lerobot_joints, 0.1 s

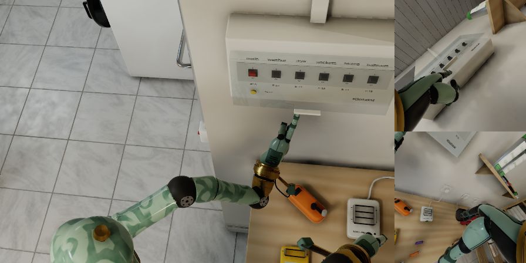R joints 156 3 1 67 -3 -52 0, 501 -187 1247, 0 0 -100, 100 0 0, 81, tips 13 -10 103, 18 89 104, 3 90 105. L joints 104 -5 24 60 18 91 -53, 622 157 1194, 81 58 -9, -18 9 -98, 0, tips 22 -70 73, 23 -122 80, 5 -34 54. Torso joints 770. Camera 174 -275 2298, 21 44 -87, 80 -59 -11
{"right_j1.pos": 155.9, "right_j2.pos": 2.7, "right_j3.pos": 0.8, "right_j4.pos": 67.0, "right_j5.pos": -2.6, "right_j6.pos": -51.7, "right_j7.pos": -0.4, "right_grip.pos": 100, "right_thumb_x.pos": 12.6, "right_thumb_y.pos": -10.3, "right_thumb_z.pos": 103.3, "right_index_x.pos": 17.8, "right_index_y.pos": 89.0, "right_index_z.pos": 104.3, "right_middle_x.pos": 3.4, "right_middle_y.pos": 89.6, "right_middle_z.pos": 105.3, "left_j1.pos": 104.2, "left_j2.pos": -5.0, "left_j3.pos": 24.3, "left_j4.pos": 60.2, "left_j5.pos": 17.9, "left_j6.pos": 91.2, "left_j7.pos": -52.6, "left_grip.pos": 0, "left_thumb_x.pos": 22.2, "left_thumb_y.pos": -70.1, "left_thumb_z.pos": 73.4, "left_index_x.pos": 22.5, "left_index_y.pos": -121.7, "left_index_z.pos": 80.3, "left_middle_x.pos": 4.7, "left_middle_y.pos": -33.8, "left_middle_z.pos": 53.8, "t1.pos": 770.3}

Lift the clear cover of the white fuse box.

{"right_j1.pos": 156.1, "right_j2.pos": 2.7, "right_j3.pos": 0.8, "right_j4.pos": 67.2, "right_j5.pos": -2.6, "right_j6.pos": -51.6, "right_j7.pos": -0.4, "right_grip.pos": 100, "right_thumb_x.pos": 12.6, "right_thumb_y.pos": -10.3, "right_thumb_z.pos": 103.3, "right_index_x.pos": 17.8, "right_index_y.pos": 89.0, "right_index_z.pos": 104.3, "right_middle_x.pos": 3.4, "right_middle_y.pos": 89.6, "right_middle_z.pos": 105.3, "left_j1.pos": 105.4, "left_j2.pos": -4.0, "left_j3.pos": 24.0, "left_j4.pos": 58.3, "left_j5.pos": 17.6, "left_j6.pos": 87.7, "left_j7.pos": -53.0, "left_grip.pos": 0, "left_thumb_x.pos": 22.0, "left_thumb_y.pos": -70.4, "left_thumb_z.pos": 72.8, "left_index_x.pos": 22.5, "left_index_y.pos": -121.9, "left_index_z.pos": 80.3, "left_middle_x.pos": 4.8, "left_middle_y.pos": -33.8, "left_middle_z.pos": 53.7, "t1.pos": 770.3}
